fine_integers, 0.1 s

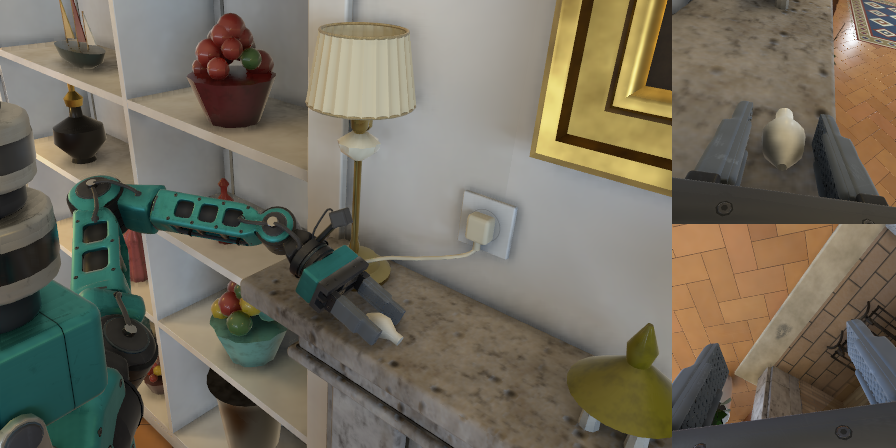R 483 -226 1116, 0 0 -100, 0 100 0, 94. L 395 314 1163, 71 -60 -37, -64 -77 0, 49. Camera 297 -349 1659, 4 89 -46, 100 -3 2
48310,-22564,111612,8,31414,11,9400,39481,31365,116331,21791,-7948,14847,4851

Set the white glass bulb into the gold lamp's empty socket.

48308,-22558,111609,7,31416,11,9400,39484,31367,116332,21794,-7937,14849,2851
